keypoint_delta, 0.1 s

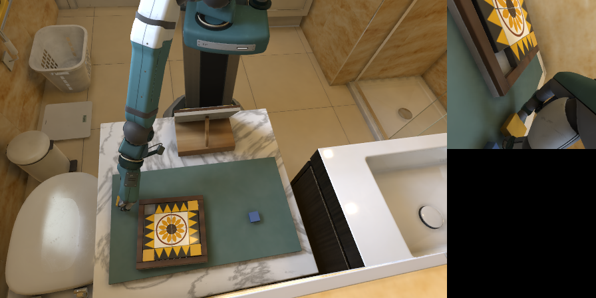R -232 793 258, -45 89 -9, 16 -2 -99, 14, tips 15 28 124, 15 68 125, 7 45 63. Base. Camera 822, 8 87 49, 100 -9 0

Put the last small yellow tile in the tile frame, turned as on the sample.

R510508509480486468480486497t500508498i501492498m500500500 B500500500
